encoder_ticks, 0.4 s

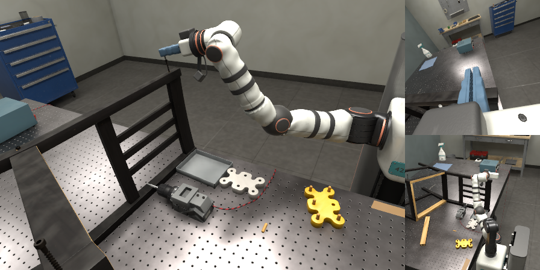R joints 103 49 54 -41 -76 12, 259 -708 391, 6 -97 -23, -100 -6 -3, 3. Torso joints 530. Camera 876 -182 627, -68 -47 -56, -51 86 -10
3223,2601,2660,1583,1183,2182,3,530

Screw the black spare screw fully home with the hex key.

3276,2722,2786,2049,1077,1941,0,531
